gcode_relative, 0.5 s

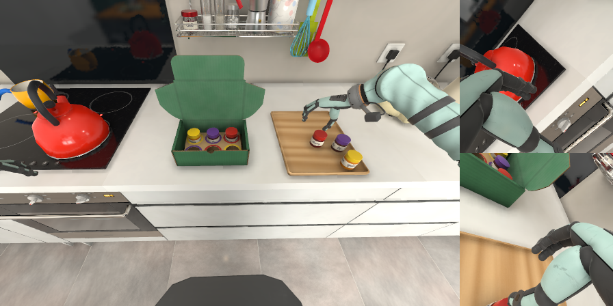R 568 -292 1015, 8 10 -99, 61 78 12, 55, tips 13 6 104, 18 73 105, 4 73 105. L 328 449 1037, 0 0 -100, -100 0 0, 81, tips 13 10 103, 18 -89 104, 3 -89 105. Base. Head -2 42. Camera 140 -2 1366, 66 -2 -75, -3 -100 0

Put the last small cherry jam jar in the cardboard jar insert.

T1 G91 G1 X-1.3 Y-33.4 Z-17.7 A0.2 B-0.1 C-0.4 S55.0
T2 G91 G1 X0.0 Y-0.3 Z0.1
